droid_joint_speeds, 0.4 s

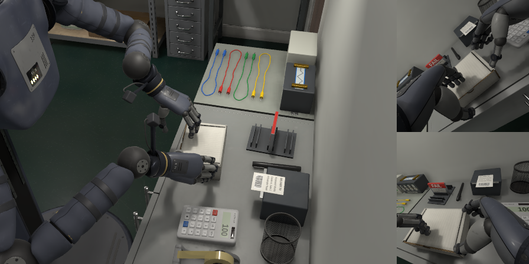R joints 25 37 -50 116 24 -47 88, 504 -24 86, 8 76 -65, 99 -14 -4, 77, tips 6 3 124, 19 93 126, 4 96 125, -12 97 122, -28 97 106. L joints 42 36 -66 129 19 -90 64, 445 75 87, 5 -1 -100, -98 18 -5, 63, tips 15 -8 124, 21 -86 125, 4 -86 126, -13 -86 122, -27 -89 109. Torso joints 699. Camera 592 -794 883, -8 74 -67, 99 10 0

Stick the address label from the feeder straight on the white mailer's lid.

[0.00, 0.00, 0.00, 0.00, 0.00, 0.00, 0.00, 0.12, 0.016, -0.010, -0.001, 0.002, 0.003, -0.001, 0.000, 0.000, 0.000, 0.000, 0.000, 0.000, 0.000, 0.000, 0.000, 0.00, -0.01, 0.00, 0.00, 0.00, -0.01, 0.00, 0.35, 0.000, 0.000, 0.000, 0.000, 0.000, 0.000, 0.000, 0.000, 0.000, 0.000, 0.000, 0.000, 0.000, 0.000, 0.000, 0.001]
